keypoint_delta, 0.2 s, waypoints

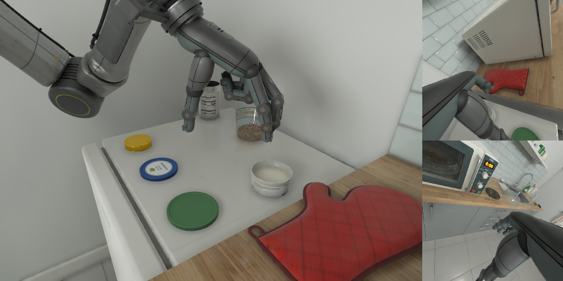R -76 149 -464, 0 100 0, 98 0 -22, 114, tips 18 -13 147, 25 124 148, 5 125 149, -15 125 145, -33 123 122. L 25 180 386, 1 100 0, -98 1 22, 111, tips 18 9 148, 28 -120 149, 8 -120 149, -12 -48 79, -26 -46 71. Camera 391, 0 47 88, 100 1 0

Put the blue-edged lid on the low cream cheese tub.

R500500501500500498500500499 L459518548504500497496499500t500500500i500500500m500500500r500500500l500500499
